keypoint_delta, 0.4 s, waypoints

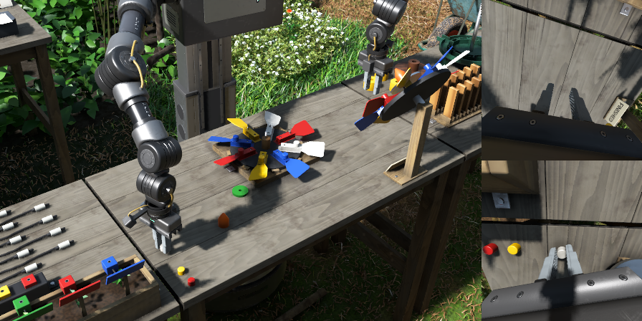R -205 1096 1112, 0 100 0, -77 0 64, 18. L 439 974 1734, 0 100 0, 61 0 -80, 32. Base. Camera 1119, 0 59 81, 100 0 0

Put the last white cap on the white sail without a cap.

R513457523488501513515501490 L500500500499499501499499501 B500500499
